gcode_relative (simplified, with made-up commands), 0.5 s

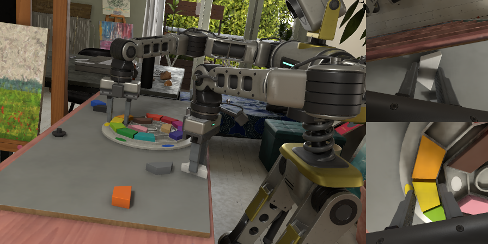R 578 -94 942, 1 0 -100, -98 20 -1, 39. L 385 196 933, 0 0 -100, 57 82 0, 28. Base. Camera 576 956 1266, -18 -94 -29, -98 15 12

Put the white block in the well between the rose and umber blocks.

T1 G91 G1 X4.8 Y-19.0 Z39.6 A-0.3 B-0.7 C9.6 S43.3
T2 G91 G1 X15.5 Y-30.6 Z48.8 A0.0 B0.0 C-7.0 S25.9
